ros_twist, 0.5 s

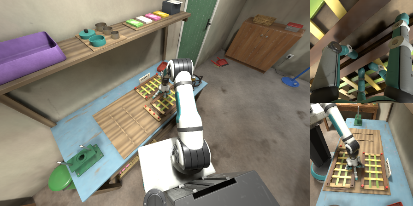R 672 -108 34, 0 1 -100, -88 -47 0, 38, tips 0 -28 133, 106 -35 135, 15 21 132, -15 22 132, -109 -36 133. Base. Camera 14 167 881, 56 -16 -82, -27 -96 0

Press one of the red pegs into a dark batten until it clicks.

twist: {linear: {x: -0.030, y: 0.058, z: 0.056}, angular: {x: 0.00, y: 0.00, z: 0.00}}
gripper: {position: 0.030}
thumb: {thumb_x: 0.000, thumb_y: 0.009, thumb_z: -0.003}
index: {index_x: 0.010, index_y: -0.002, index_z: -0.010}
middle: {middle_x: -0.005, middle_y: -0.005, middle_z: 0.000}
ring: {ring_x: 0.004, ring_y: -0.006, ring_z: -0.001}
little: {little_x: -0.003, little_y: -0.001, little_z: -0.003}
cmd_vel: {linear: {x: 0.000, y: 0.000}, angular: {z: 0.000}}
